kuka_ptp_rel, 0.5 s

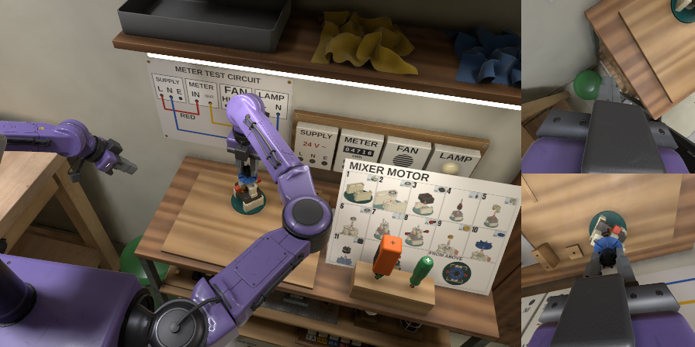R joints 99 44 86 80 -47 -114 -96, 583 -256 158, 0 0 -100, 18 98 0, 29. L joints 125 36 47 106 -63 -38 19, 558 84 127, 36 -40 -84, -75 -66 0, 0. Torso joints 745. Base. Camera -128 -403 947, 66 10 -74, 16 -99 0

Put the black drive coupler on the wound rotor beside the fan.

R: PTP_REL {A1 7.05, A2 -1.19, A3 -10.42, A4 -0.16, A5 2.93, A6 6.20, A7 51.67}
R: GRIP(0.0)
L: PTP_REL {A1 -0.01, A2 0.03, A3 -0.09, A4 0.09, A5 -0.17, A6 0.14, A7 0.05}
SET_torso({t1 0.8})
